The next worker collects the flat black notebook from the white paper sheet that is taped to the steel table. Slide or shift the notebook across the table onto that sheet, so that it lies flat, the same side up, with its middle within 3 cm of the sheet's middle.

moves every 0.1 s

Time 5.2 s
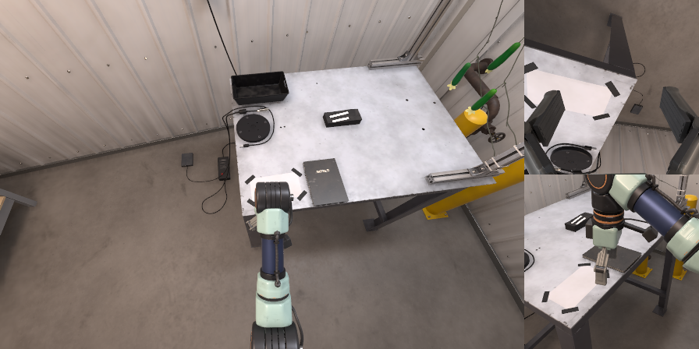C564 R505671294498600507412502453096e507638218

hold
B500495500
B500482500
B500466500
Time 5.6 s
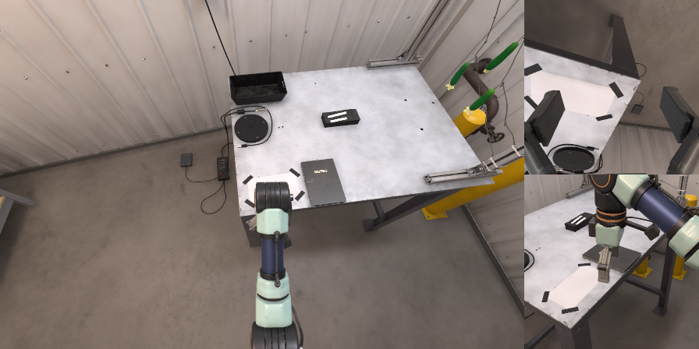C564 R505671294498600507412502453096e505638218

B500455500
B500452500
B500457500
B500469500
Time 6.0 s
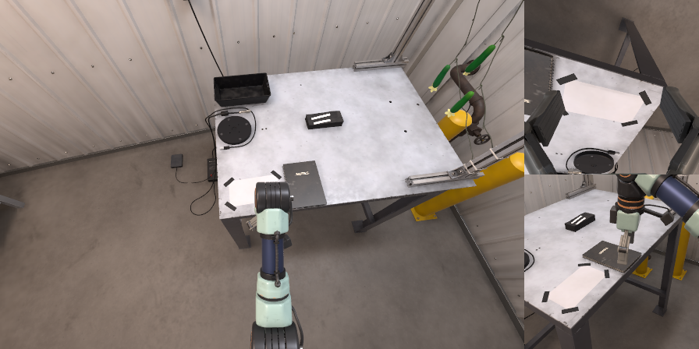C564 R505671294498600507412502453096e505638218

B500487500
hold
hold
hold
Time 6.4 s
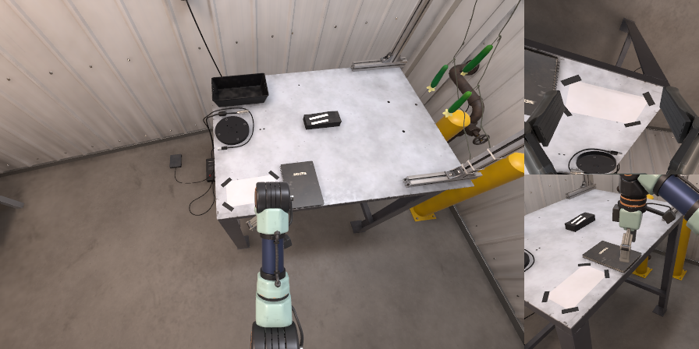C564 R505671294498600507412502453096e507638218

hold
hold
hold
R503500502502494501500
R506500504504487503500
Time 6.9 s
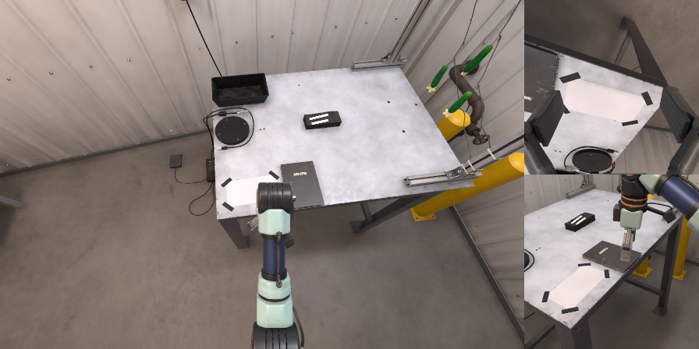C564 R506671294497600509415502447096e507639218

R510500506506480505500
R513500508509473506500
R517500509512468505500
R518501510514466504500
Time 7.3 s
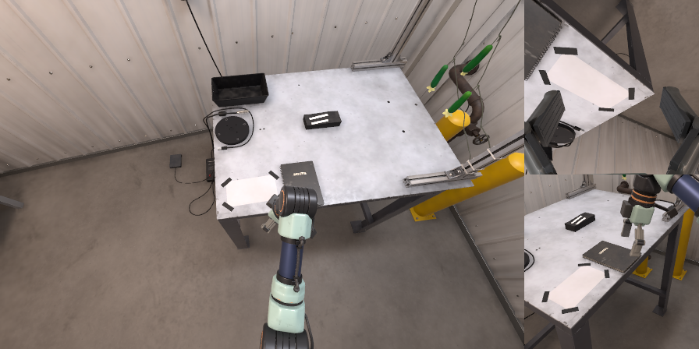C564 R512671298483597519444506417096e511639216

R519501511516465502500
R519501511518466500500
R519501511519469498500
R520501511520470496500
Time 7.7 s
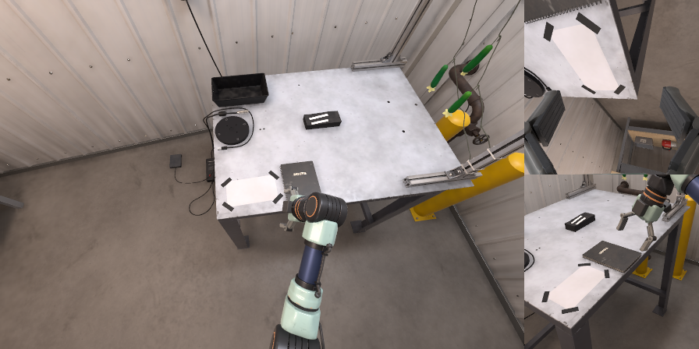C564 R521671303471590532491531405096e516639214

R520501512520471494500
R520502511519472492500
R520502512520473489500
R519502511519475487500
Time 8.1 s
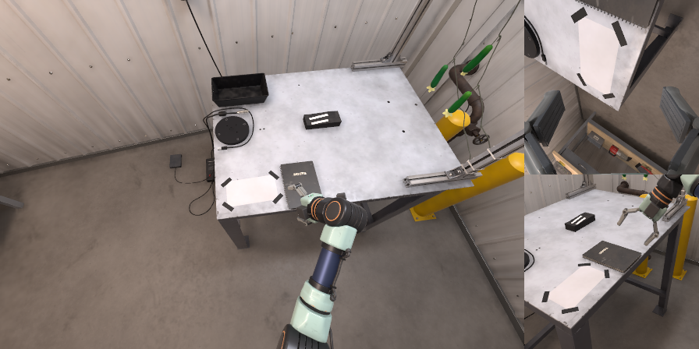C564 R529672308466584543530553421096e520639213

R519503510519475486500
R520503511519475484500
R520503511518475482500
R520503511517475481500
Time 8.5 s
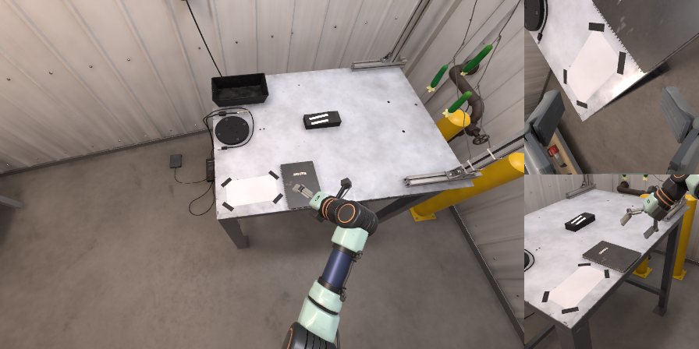C564 R538673313466578554572558462096e523638214

R520504510516477480500
R520504510516476478500
R520504510514477477500
R520504511513477476500
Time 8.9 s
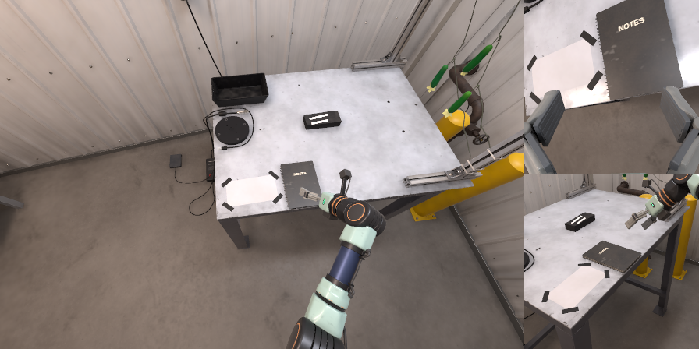C564 R546675317470575559593538499096e526637216

R518504509511479478500
R515504508509482481500
R511503506507487486500
R507502504504492491500
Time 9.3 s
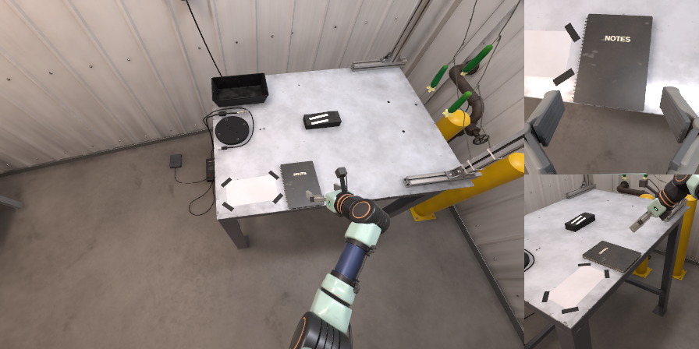C564 R553677321475574562595507530096e528635219

R503501501502496495500
hold
hold
hold
hold
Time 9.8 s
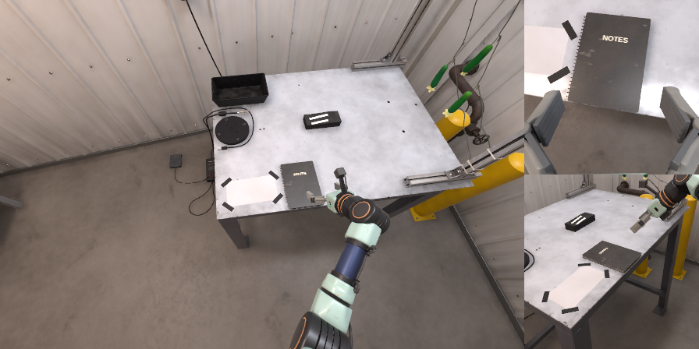C564 R554677321476574563595504532096e529635219

R500504500e500504501
R500511500e500511501
R500519500e500517500
R500524500e500520500
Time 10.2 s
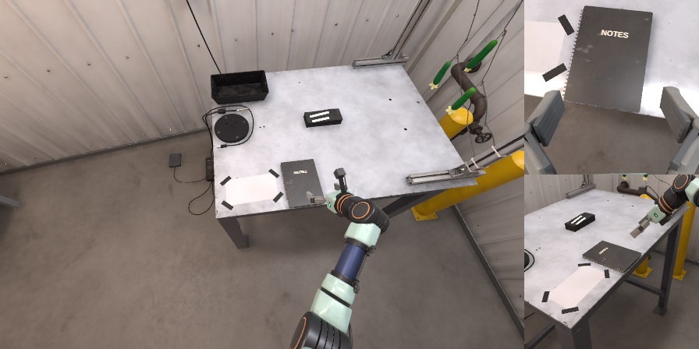C564 R554678321476574562595504532096e529634219

R500523500e500520500
R500522500e500520500
R500519500e500520500
R500519500e500520500
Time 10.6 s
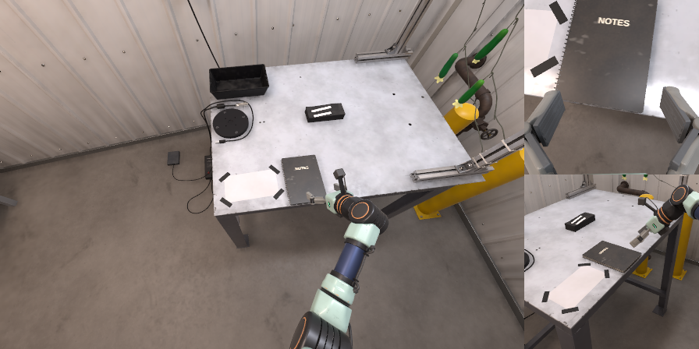C564 R554678321476574563595504532096e529634219

R500519500e500520500
R500520500e500520500
R500518500e500520500
R500513500e500520500
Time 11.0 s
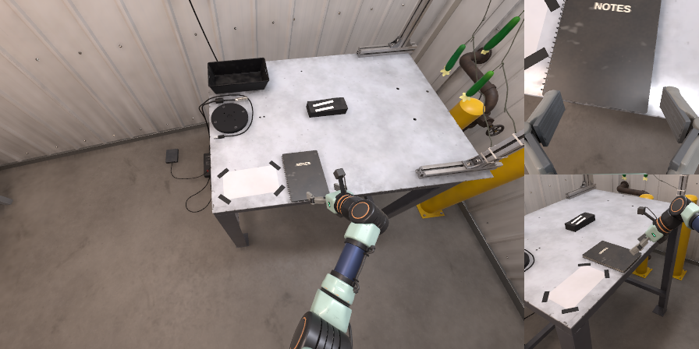C564 R554678321476574563595504532096e529634219

hold
hold
hold
hold
hold
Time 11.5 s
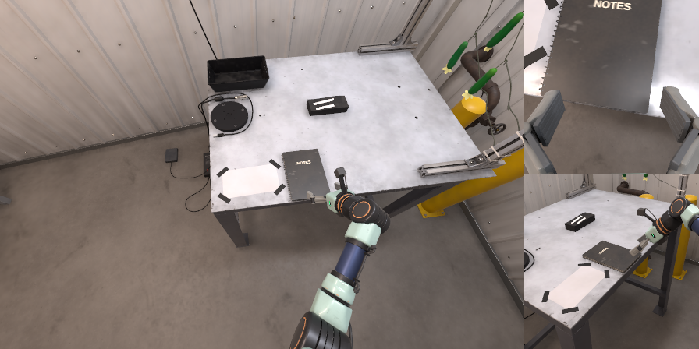C564 R554677321476574563595504532096e529635219

R500505506
R499510512500501500500
R499514517500501501500
R499517517500501501500
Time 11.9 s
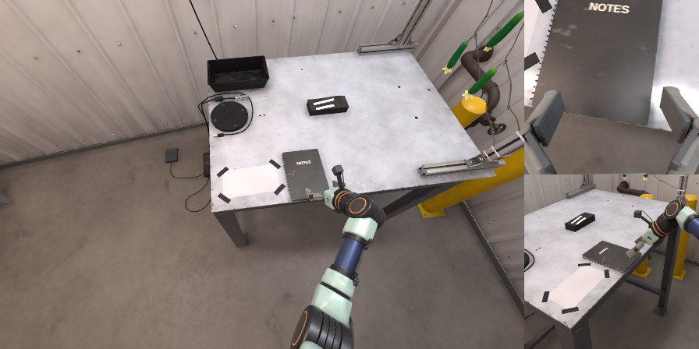C564 R553681326475574563595505531096e530633223

R499517512
R498516505
R498512501
R499508501
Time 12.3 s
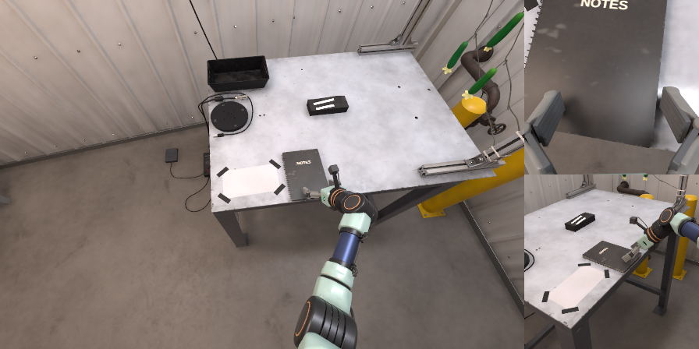C564 R553687329475574563595505531096e531630227

hold
hold
R504505494500498498500
R507505487500494498500
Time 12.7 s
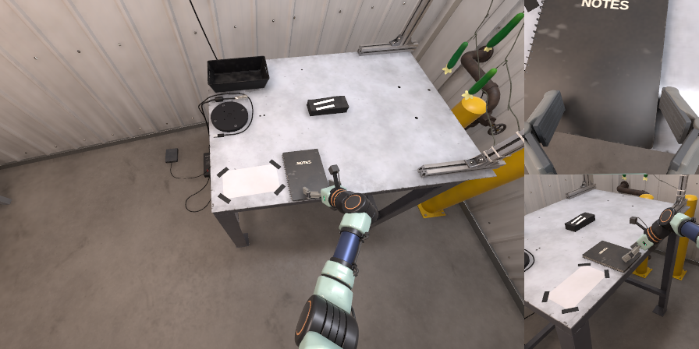C564 R553687329474573563595506531096e532630227

R510506479500491497500
R511506477500490497500
R507506479500489497500
R500506484500488497500
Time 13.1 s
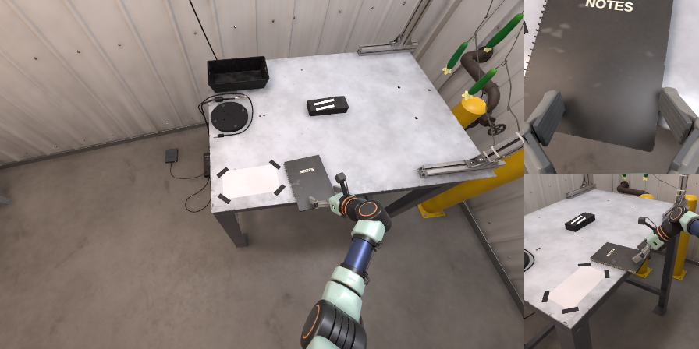C564 R557687321466574558589504546096e535630224

R491506491499489497500
R484506498499491498500
R481505503500493499500
R481504505500495500500
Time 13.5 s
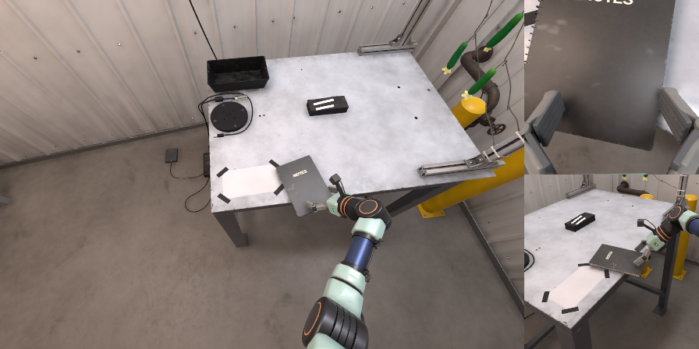C564 R552687320460575553582504557096e535629226

R477504505499497500500
R472504504
R467505503500502500500
R462505501501504499500
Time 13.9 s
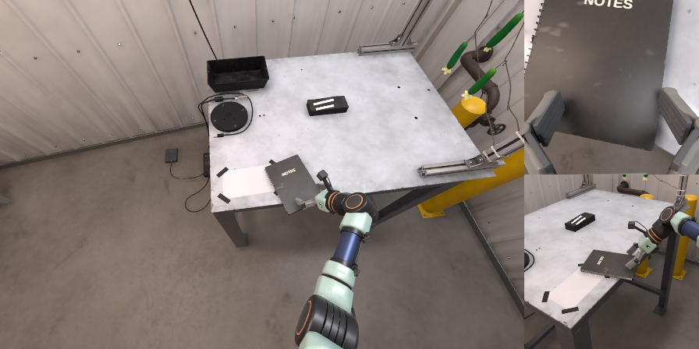C564 R542687323458575551581505558096e530631227

R458505500501507499500
R457505499500509499500
R456505499500509500500
R455504499501509500500
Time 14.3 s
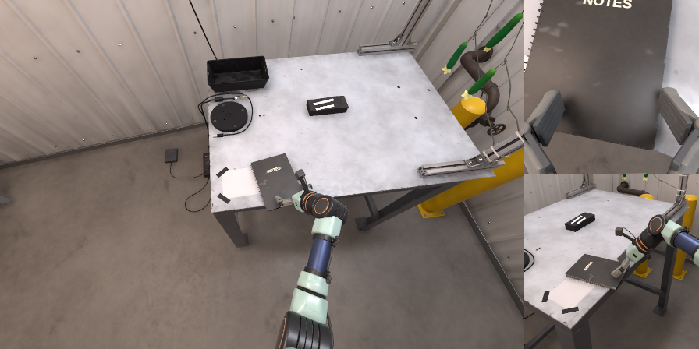C564 R524687324465575556588506547096e519637219

R456504499501509499500
R458504498501508499500
R463504498501507500500
R468504498501506500500
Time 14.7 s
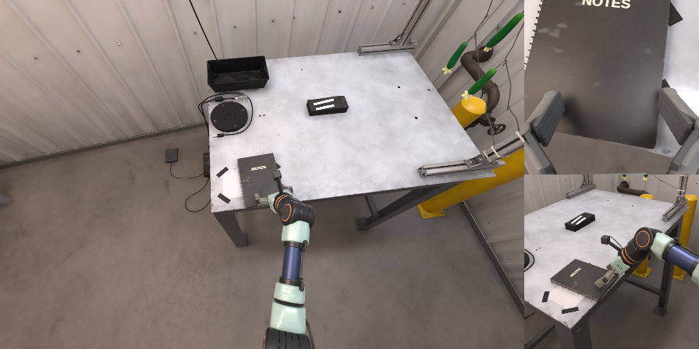C564 R507687324473575561593505535096e511640213

R475503499500505499500
R483503498500503499500
R491503499
hold
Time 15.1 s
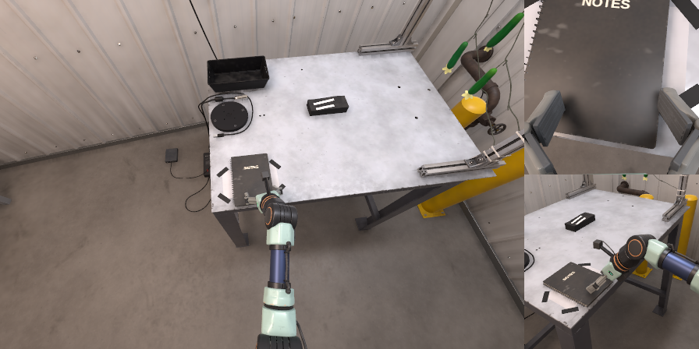C564 R499687324476574563595505530096e509641211

hold
R501495499
R503486497
R507477489
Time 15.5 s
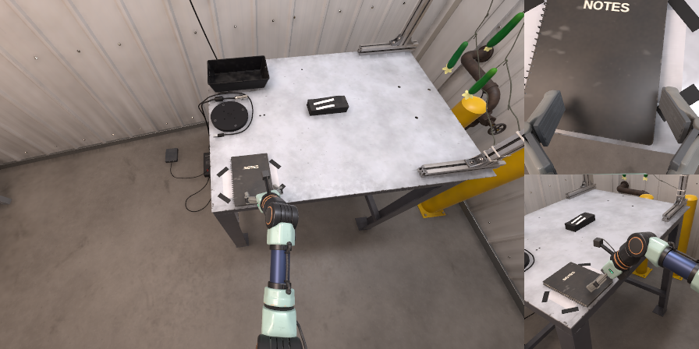C564 R500684323476574562595505530096e509641211

R510473478499500499500
R512472468498500499500
R512474465498500500500
R510479471498500500500
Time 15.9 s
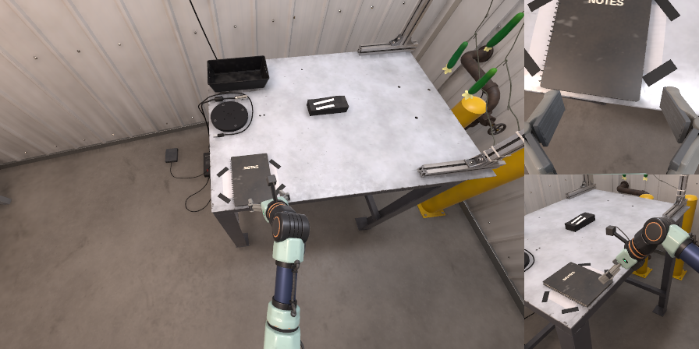C564 R505672311477576561595505530096e509644201

R507485479
R503492489
hold
hold
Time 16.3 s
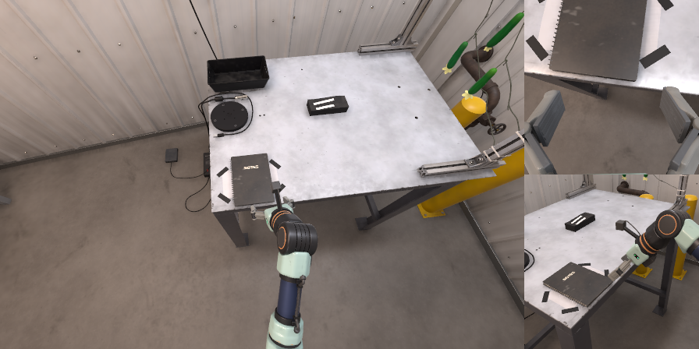C564 R506668305477576560595505530096e509644197

hold
hold
hold
hold
